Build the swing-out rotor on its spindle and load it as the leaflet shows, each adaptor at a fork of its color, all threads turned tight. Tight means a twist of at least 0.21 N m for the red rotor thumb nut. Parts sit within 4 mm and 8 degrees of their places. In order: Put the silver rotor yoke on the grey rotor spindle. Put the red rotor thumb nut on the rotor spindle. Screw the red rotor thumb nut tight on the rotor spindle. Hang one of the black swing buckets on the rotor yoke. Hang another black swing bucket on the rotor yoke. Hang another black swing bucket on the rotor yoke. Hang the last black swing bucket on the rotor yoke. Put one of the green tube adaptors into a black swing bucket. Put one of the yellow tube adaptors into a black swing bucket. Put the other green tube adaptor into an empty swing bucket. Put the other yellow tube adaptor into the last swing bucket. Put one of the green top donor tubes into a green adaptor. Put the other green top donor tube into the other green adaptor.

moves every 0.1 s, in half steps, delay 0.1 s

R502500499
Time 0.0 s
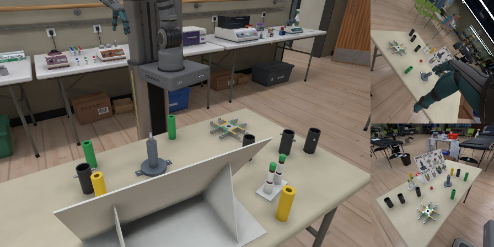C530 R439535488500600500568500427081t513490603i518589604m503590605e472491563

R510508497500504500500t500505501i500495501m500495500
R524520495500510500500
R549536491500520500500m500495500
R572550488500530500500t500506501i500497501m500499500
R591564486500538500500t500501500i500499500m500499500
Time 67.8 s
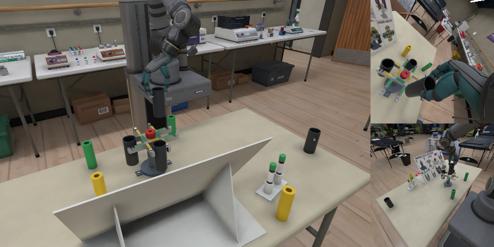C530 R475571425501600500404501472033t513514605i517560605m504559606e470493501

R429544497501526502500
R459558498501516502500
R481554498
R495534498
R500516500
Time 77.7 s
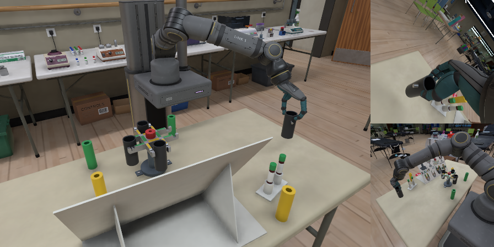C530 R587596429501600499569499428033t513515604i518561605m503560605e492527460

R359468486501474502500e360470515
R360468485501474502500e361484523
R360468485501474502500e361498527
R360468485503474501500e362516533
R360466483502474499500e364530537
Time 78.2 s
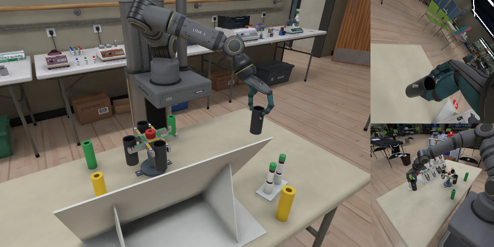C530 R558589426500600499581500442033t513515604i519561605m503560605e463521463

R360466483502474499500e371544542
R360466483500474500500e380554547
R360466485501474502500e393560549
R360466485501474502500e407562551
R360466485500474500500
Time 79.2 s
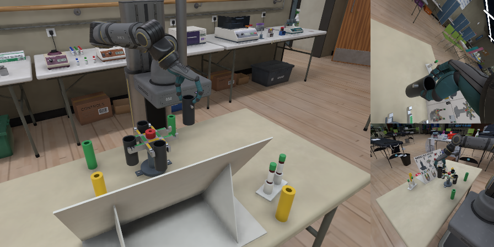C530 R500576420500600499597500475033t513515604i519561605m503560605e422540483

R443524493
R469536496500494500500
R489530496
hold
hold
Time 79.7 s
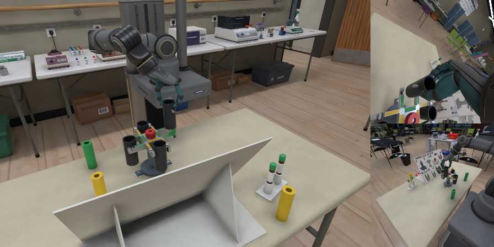C530 R487580419500600500599500483033t513515604i519561605m503560605e419546485

R500500500501500502500
hold
hold
R504500498
R504502498498500501500
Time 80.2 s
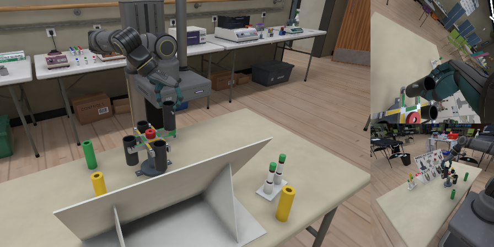C530 R487581419500600500599500483033t513515604i519561605m503560605e419546485

R504504496496500502500
R503506496497500504500
R503514496
R502524499
R502540499
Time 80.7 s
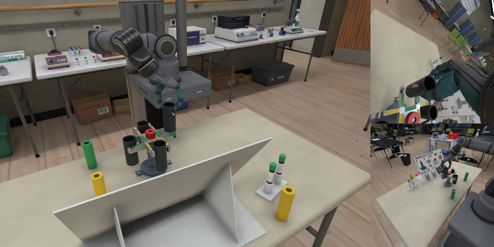C530 R487582418498600499599501483033t513515604i519561605m503560605e420546485

R500554500e496528500
R500566500
R500568500
R500562500
R503550501
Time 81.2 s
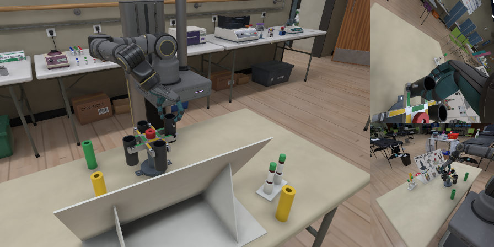C530 R487594418498600499599502483033t513515604i519561605m503560605e419550485

R503538501
R502528499
R500518500
hold
hold
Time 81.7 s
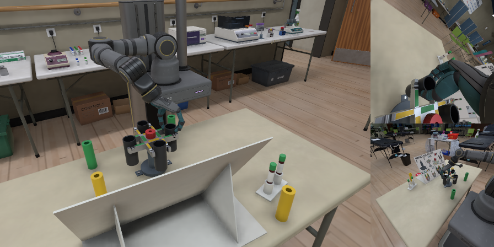C530 R487602418498600499599502483033t513515604i519561605m503560605e419553485

hold
hold
Rt501508499i499495499m500496499
R502500499t501500500i500499500m500499500
Rt500499500i500501500m500501500
Rt500499500i500502500m500502500
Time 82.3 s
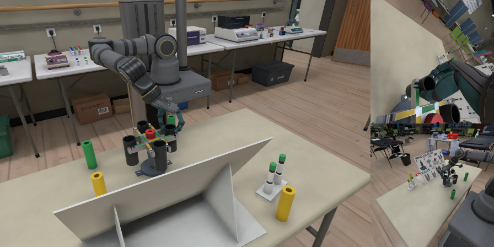C530 R487602419498600499599501483035t514513605i518561605m503560605e418553485

Rt500499500i500503500m500503500
R502496499t500498500i500503500m500504500
R502482499t500492500i500508500m500512500
R501466502500498500500t499498500i500503500m500507500
R499454512500496500500i499502500e496492509
R497454530500492500500e491494518
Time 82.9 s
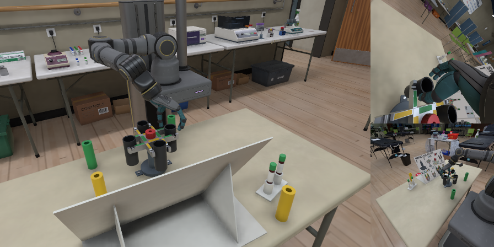C530 R488599419498600499599502484048t513508605i518568606m503570605e419552485

R497472557502484499500e483502533
R495492583502476499500
R494506604502468499500
R494512617502466499500
R494514622504464498500
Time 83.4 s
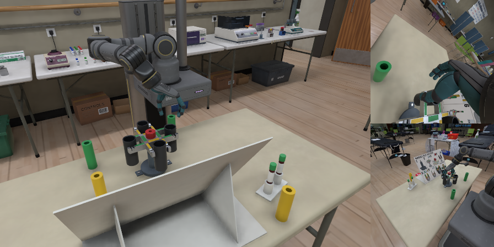C530 R486595433499600499600501498047t513509605i518568605m503569605e415552493

R495518619504464498500e482524567
R496528603504470498500e486526561
R497538580502476499500
R497544548
R501540524502492499500
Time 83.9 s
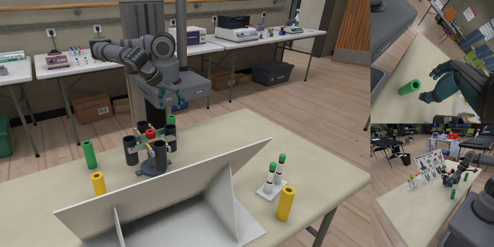C530 R485599454500600499598500519047t513509605i518568605m503569605e411557507

R502528508
R501514502
hold
hold
hold
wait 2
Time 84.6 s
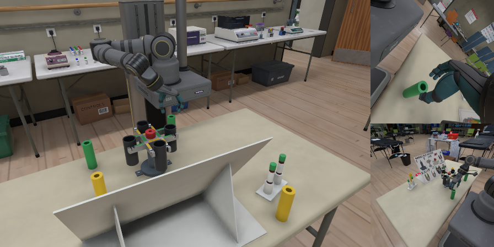C530 R485605457500600500598500522047t513509605i518568605m503569605e411559509

R504502498
hold
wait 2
R501516497
R501530497501500502500t500503500i500497500m501497500
R501540497t500505500i500495500m501495500e501518497
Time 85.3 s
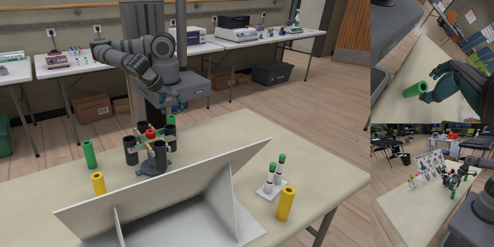C530 R485606457500600500598500522047t513509605i518568605m503569605e411559509

R500538500t500505500i500495500m500495500e502518499
R500526500t500505500i500494500m500495500e502512499
Rt500504500i500494500m500495500
Rt500504500i500494500m500495500
R502500499t500505500i500494500m500495500
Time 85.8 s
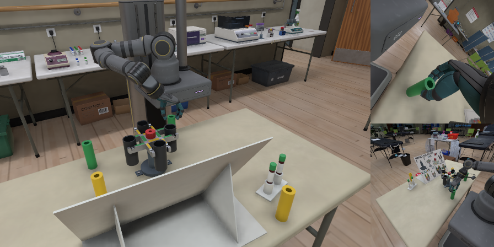C530 R485612457500600501598500522032t513516605i517559606m504561605e411561508

Rt500505500i500494500m500495500
Rt500500499i500499500m500495500
Rt500502499i500497499m500499500
R501496497t501510498i500493498m500499499
R501480497t501517497i500490498m500498499
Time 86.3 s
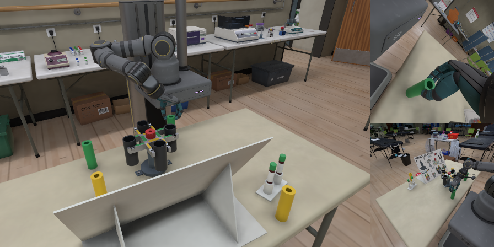C530 R485612457500600500598500522028t513516604i518556606m503557605e411561508

R501456497t502520495i499488496m500495498
R501424488500504500500i499487496
R503396479500508500500t502517496m500494498e500470487
R502382459500516500500
R503378443500522500500
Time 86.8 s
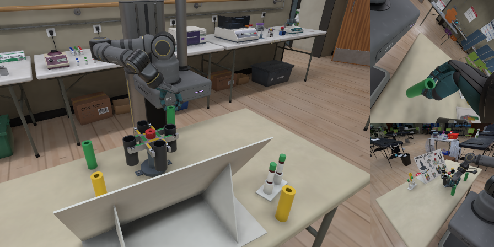C530 R486599455499600500598501519025t513519604i518556606m503557605e411557507

R503386422500530500500
R507394407499536498500
R506402396499540498500
R506406392499542498500
R505418394500542500500e531450446
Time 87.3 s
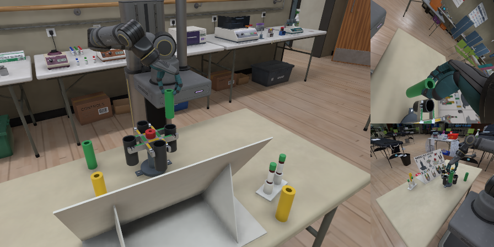C530 R486576438500600500600500496025t513519605i518556606m503557605e414546498

R506436401500540500500
R506476419500532500500
R503514440497524499500
R502540463497514499500
R500546482
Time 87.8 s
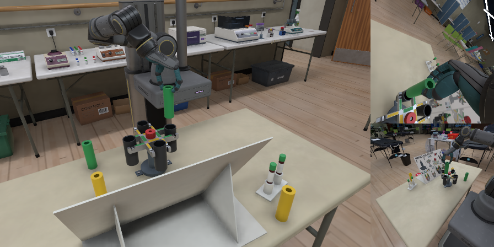C530 R487568421500600501596500473025t513519605i518556606m503557605e420538489

R501534493
hold
hold
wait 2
R503504501
R503508501502500499500
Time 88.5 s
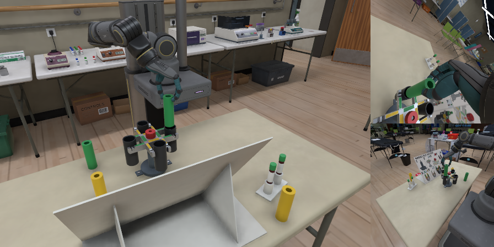C530 R487574419500600500596500471025t513519605i518556606m503557605e419540488

R503518501
R503526501
R502540499
R500554500
R500566500e492530502
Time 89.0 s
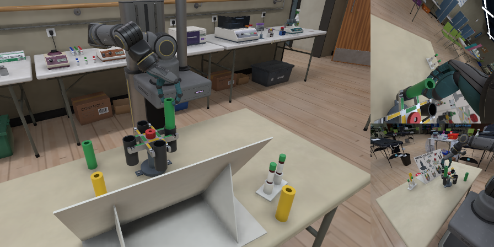C530 R488578419501600501596500471025t513519605i518556606m503557605e419541488

R500570500e492532502
R502570499e495532498
R502568499
R502556499t501517495
R500540500
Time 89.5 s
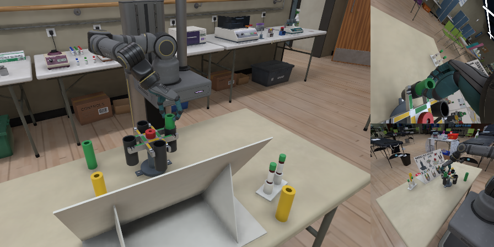C530 R488592419501600501596500471025t513519605i518556606m503557605e418547488

R500522500
hold
hold
hold
Rt500509498i500493498m500497499
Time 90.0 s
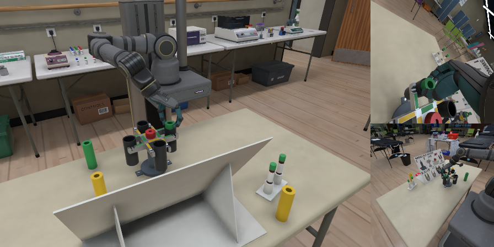C530 R487598419501600500596500471025t512519604i518556606m503557605e417549488

Rt500500501i500500501m500499500
Rt500499500i500501500m500501500
Rt500499500i500502500m500502500
Rt500499499i500502499m500503500
R501496497t500498500i500503500m500503500
R501478497t500493500i500510500m500508500
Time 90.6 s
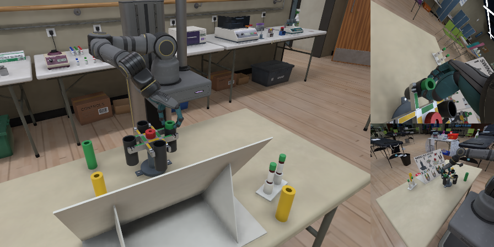C530 R487598419501600500596500471030t512516604i518558606m503559605e417549488

R498456496500502500500t501492500i500510500m500509500
R489436487500508500500t501496500
R473430473500514500500e504472503
R451450451500526500500e503482501
R432478431500536500500e502492499
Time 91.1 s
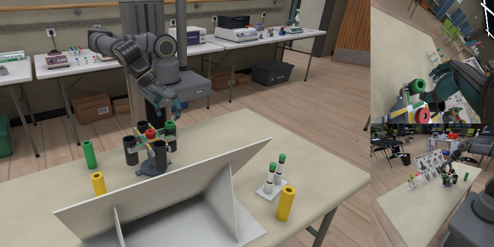C530 R485588416501600500594500466046t513510604i518569606m503569605e418545489

R417506419500544500500e504498494
R410520411500548500500e505502488
R407526408499550503500e509502482
R406530406499550503500
R407530408499550503500
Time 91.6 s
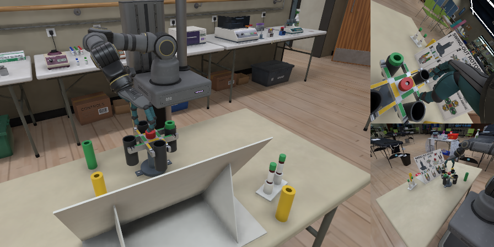C530 R467589399501600501578500438046t513510604i518569606m503569605e419545487

R407530408498550501500
R406530406498550501500
R409532407498548501500e529516454
R418538418499544503500e529526452
R432546431499538503500
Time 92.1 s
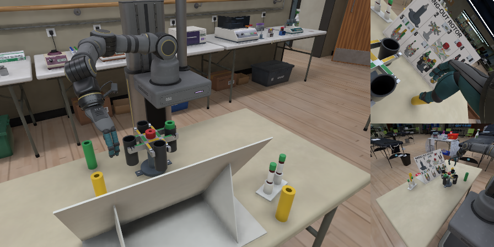C530 R449595382501600501555500416046t513510604i518569606m503569605e423546479

R454550454499526503500
R476548474
R491534491
hold
hold
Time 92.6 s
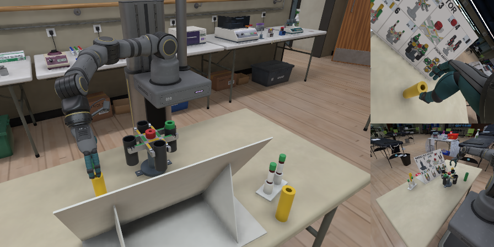C530 R440605372501600501539500408046t513510604i518569606m503569605e427552473

hold
R502500499
hold
R502508499
R502524499498500501500
R500536500t500506500i500495500m501495500
R500540500
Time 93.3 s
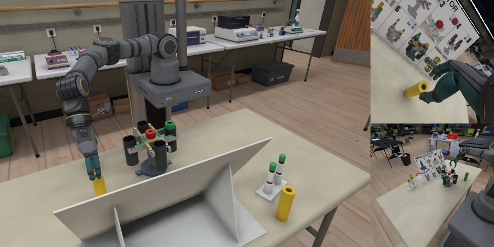C530 R440606372500600500539500408046t513510604i518569606m503569605e427552473

R500532500i500495500m500495500
Rt500504500i500494500m500495500
Rt500504500i500494500m500495500
Rt500504500i500494500m500495500
R502500499t500504500i500494500m500495500
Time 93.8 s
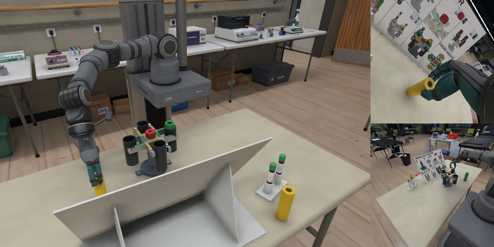C530 R440612372500600500539500408032t513516604i518561606m504562605e427555473

Rt500499500i500498500m500495500
Rt500501500i500497499m500499500
Rt500508498i500494498m500499499
R500490500t501516497i499491498m500498499
R500472500t501519495i499489497m500496498
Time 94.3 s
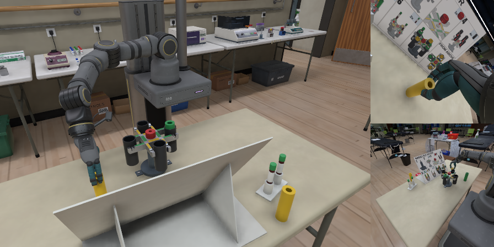C530 R440612372500600500539500408026t513518604i518556605m504557605e427555473

R503446501m500495498
R506418504i500488496m500494498
R515398508e496452511
R530384514e496444515
R545386522e496440522
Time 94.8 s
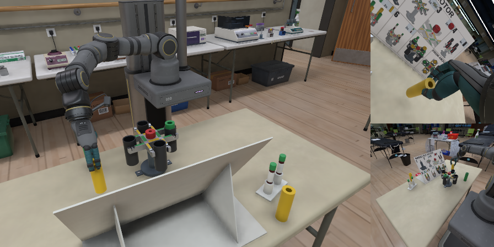C530 R441601373500600500539500408025t513519604i518556605m503557605e427549474

R561392532e496436527
R576408540
R590422546
R600434553
R604446555502500499500e508442530
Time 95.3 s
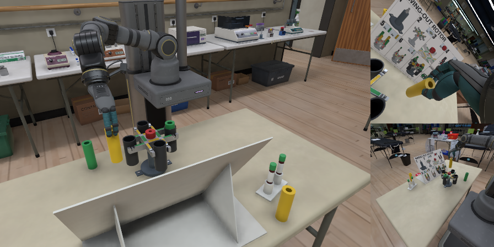C530 R455578380500600499539499408025t512519604i518556605m503557605e426535480

R605454557e511448526
R601458554
R591472548
R573494539t503517496i499489497
R551516526
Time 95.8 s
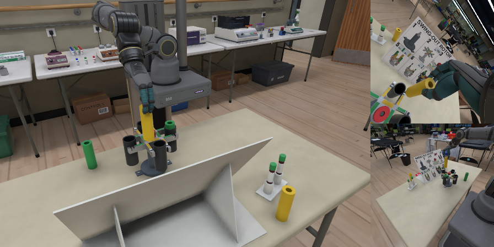C530 R476569392500600500539500408025t512519604i518556605m503557605e429524485

R530530514
R513530504
hold
hold
R500502500
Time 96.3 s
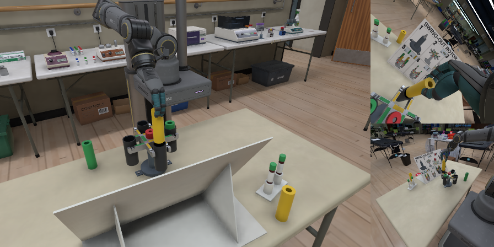C530 R481574394500600500539500408025t514519604i518556605m503557605e430521486

hold
hold
R500510500
R500520500499500498500
R500538500e492514497
R500550500e493516495
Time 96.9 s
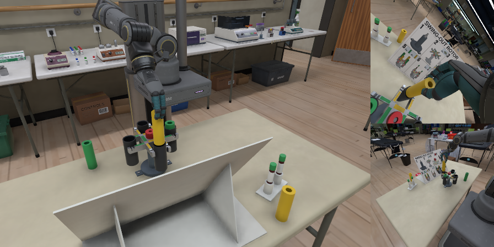C530 R481576395500600500539500408025t514519604i518556605m503557605e430522485

R500564500e493518490
R500572500e496518488
R500576500e497518486
R502576499e499518485
R502562499e502514486
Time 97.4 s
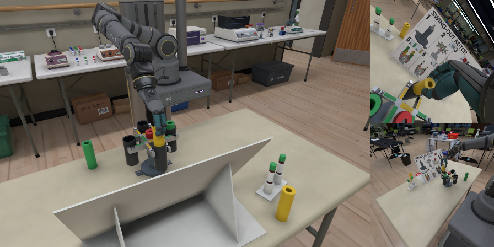C530 R481591395501600500539499408025t514519604i518556605m503557605e429525484

R500546500e501512488
R501526502e500506496
Re501502497
Rt500517496i499488497
hold
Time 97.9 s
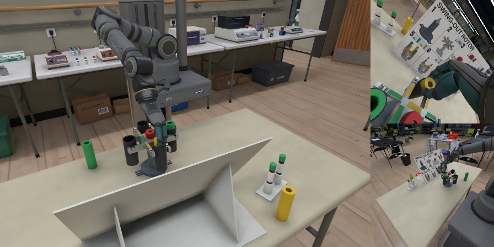C530 R481598395501600499539499408025t514519604i518556605m503557605e429528481

hold
Rt501509498i499494498m500497499
R499500498t501500500i500501500m500499500
Rt501499500m500501500
Rt500499500i500502500m500502500
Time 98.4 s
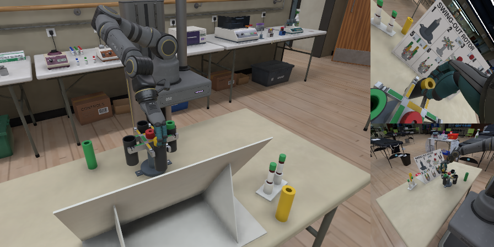C530 R481598395501600499539499408026t513518605i518557606m503557605e429527481

Rt500499500i500502500m500503500
R502496499t500498500i500503500m500503500
R502480499t500492500i500509500m500508500
R498464501i500509500m500509500
R482456504t500495500
